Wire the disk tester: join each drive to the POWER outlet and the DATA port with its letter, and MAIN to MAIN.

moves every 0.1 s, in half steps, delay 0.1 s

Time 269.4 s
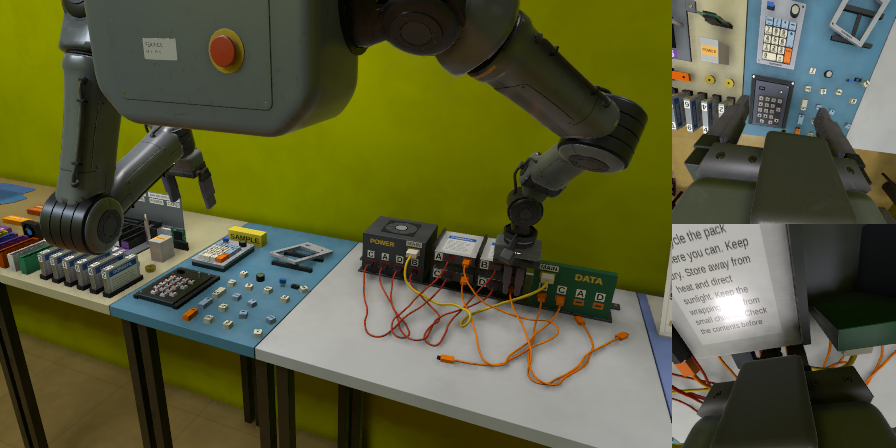C521 R597641501505599511592500460013e591535429 L411598527510597523591500459094e395573434

R501500497503502498500
R498502492
hold
hold
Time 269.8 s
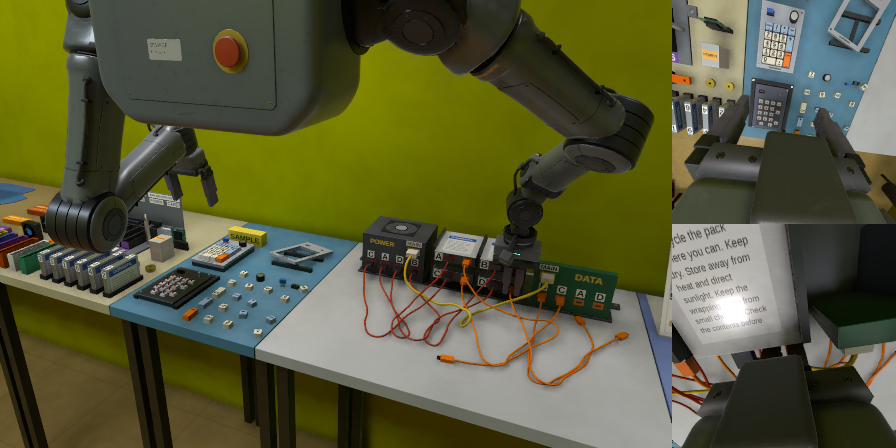C521 R597641501506599513591500460013e592535426 L411597529511597524592500460094e396573434

hold
R503496510
R509494520e496492525
R505496513
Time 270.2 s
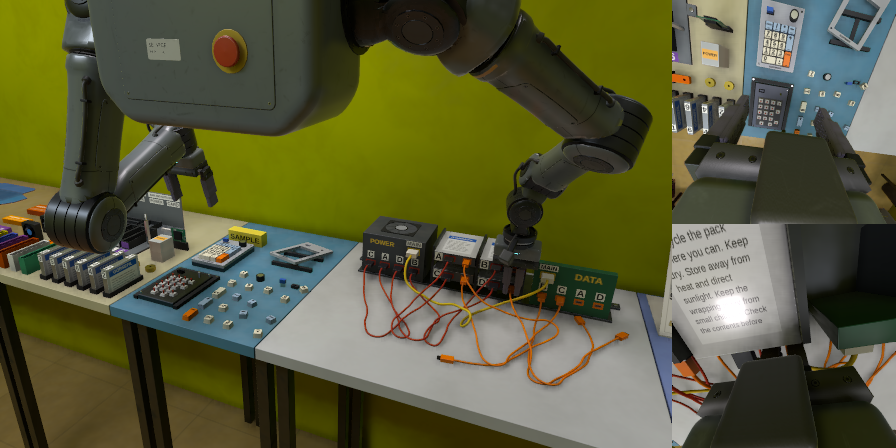C521 R597641501505599512592500460013e592535428 L411597528510597523591500459094e396573434

R502498503503500498510
R500500500503500498507
hold
hold
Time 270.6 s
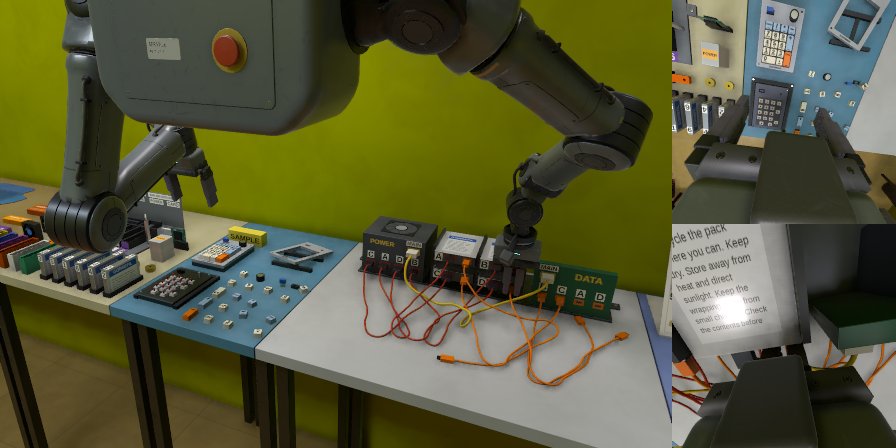C521 R597641501506599513592500460013e592535427 L411597529511597524591500460094e396573434

hold
hold
R501498497
R500488496
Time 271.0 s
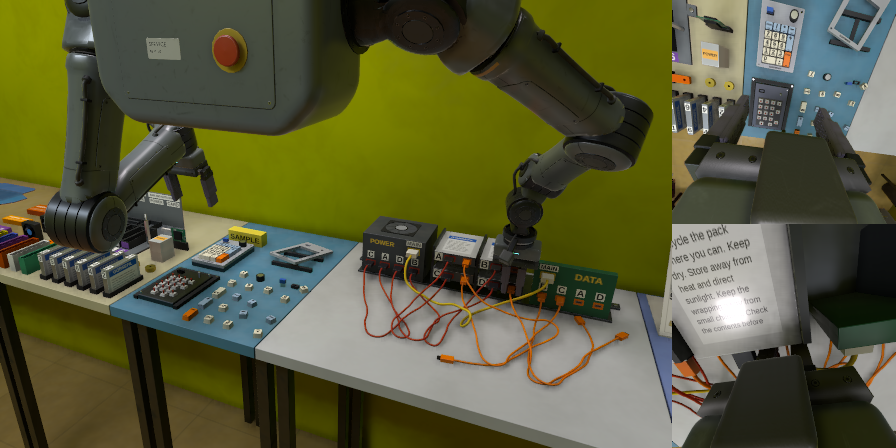C521 R597641501506599513592500460020e592535427 L411597529511597524591500460094e396573434

R499474494
R505452493500498500500
R513436490501496502500
R526440485501494502500
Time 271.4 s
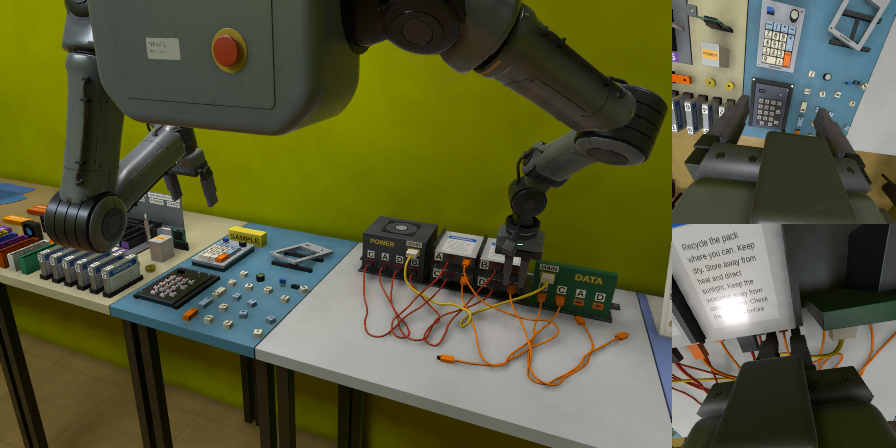C521 R598633499506599514592500461020e594532424 L411597529511597524591500460094e396573434

R537454481502490499503
R553474472502486499500
R569490463503482501500
R580498459504478500500
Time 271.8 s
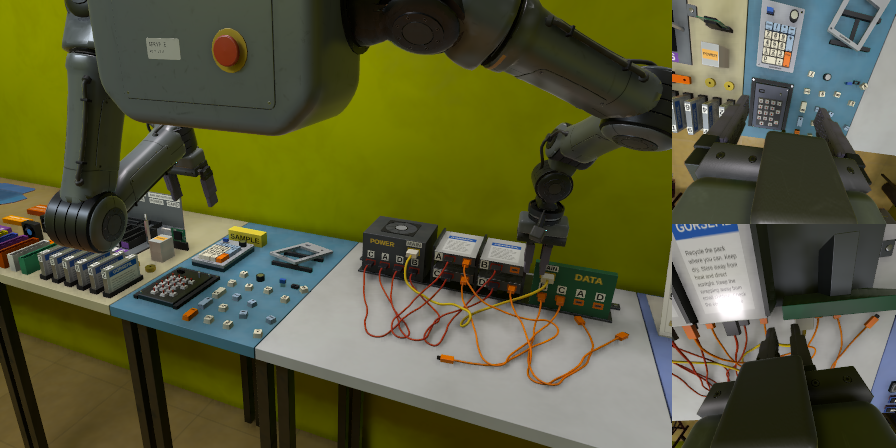C521 R610624493504599516596501471023e600524415 L411597529511597524591500460094e396573434

R584500457505476497500
R573510463503480498500
R559522471504484500500
R541540479504488500500
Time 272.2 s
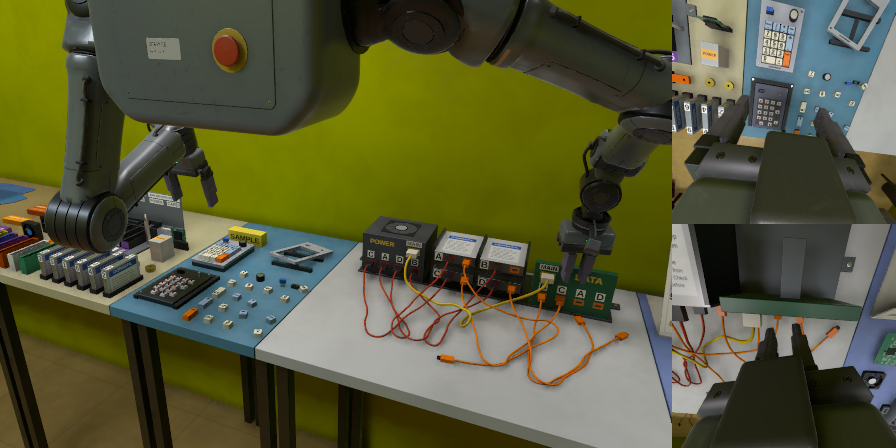C521 R625626485503598519599500485023e601522411 L411597529511597524591500460094e396573434

R528554484502492499500
R516548491
R508530498
R505514497
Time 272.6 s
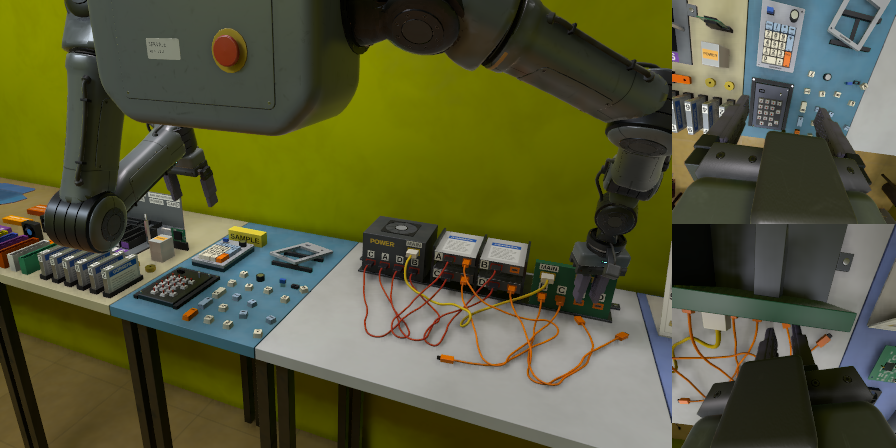C521 R630636482502598521600500491023e599526414 L411597529510597524591500460094e396573434

R502504499
hold
R500500500500498500500
hold
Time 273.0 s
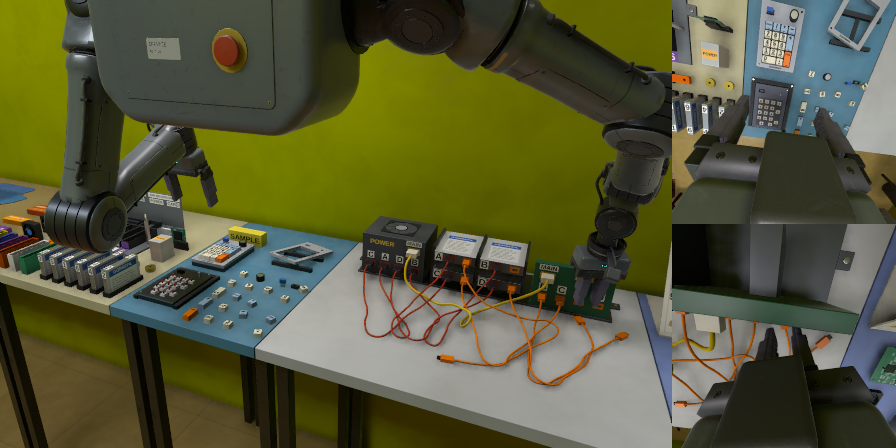C521 R631637482502598521600500491023e598527414 L411597529511597524591500460094e396573434

hold
hold
R498504492500498500497e503494498
R495512487500494500500
R496522489500494500500
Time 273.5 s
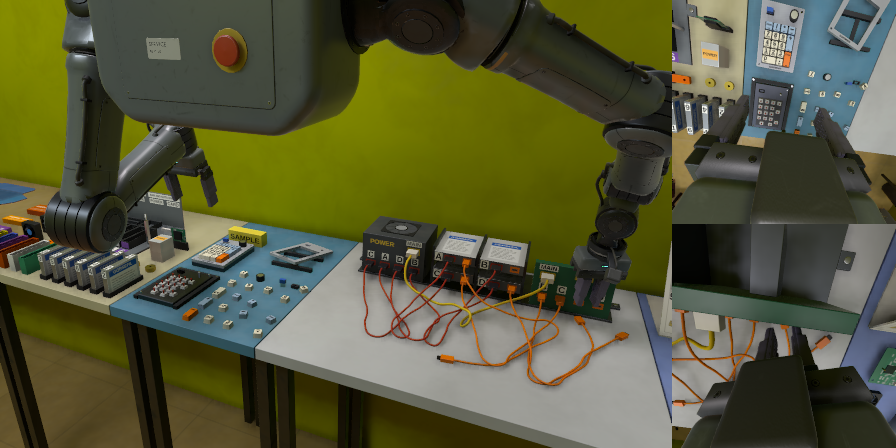C521 R630637481501598521600500492023e599526414 L411597529511597524591500460094e396573434

R497532495500494500500
R498540504
R499544510
R499536507
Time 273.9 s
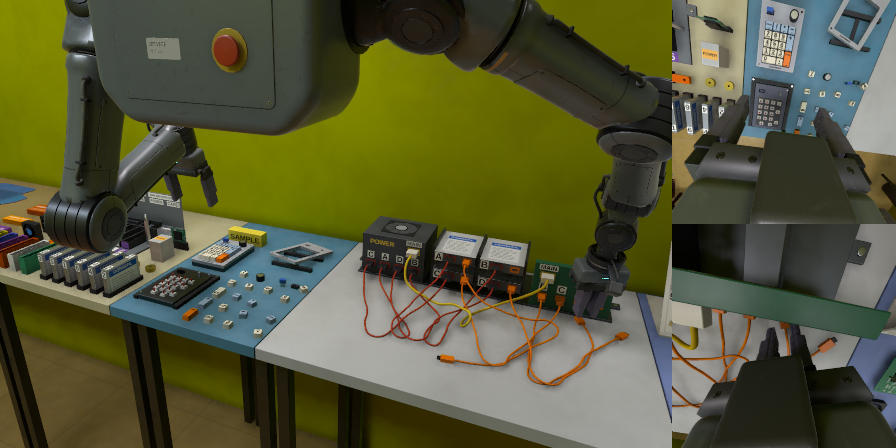C521 R630645481500598521600500496020e596531419 L411597529511597524591500460094e396573434

R500522504
R501510502
R501502502
hold
